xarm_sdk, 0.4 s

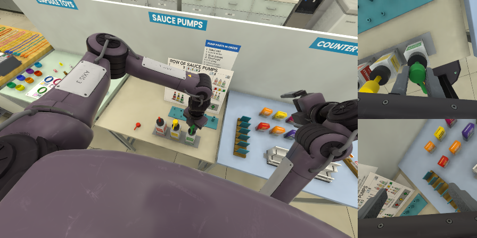R 495 -290 1190, 64 0 -77, -58 -65 -49, 110. L 434 44 972, 0 0 -100, -45 -89 0, 28. Base. Camera 120 20 1583, 47 16 -87, 31 -95 0
right.set_servo_cartesian([495.5, -290.4, 1190.2, -147.6, -24.7, -56.5])
right.set_gripper_position(850)
left.set_servo_cartesian([434.3, 44.0, 972.3, -179.9, 0.1, -26.7])
left.set_gripper_position(216)
base.move(0.0, 0.0, 0.0)

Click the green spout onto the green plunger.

right.set_servo_cartesian([493.3, -290.3, 1191.5, -147.5, -24.8, -56.5])
left.set_servo_cartesian([432.9, 44.3, 978.0, -179.8, 0.1, -26.8])
left.set_gripper_position(104)
base.move(0.0, 0.1, 0.0)
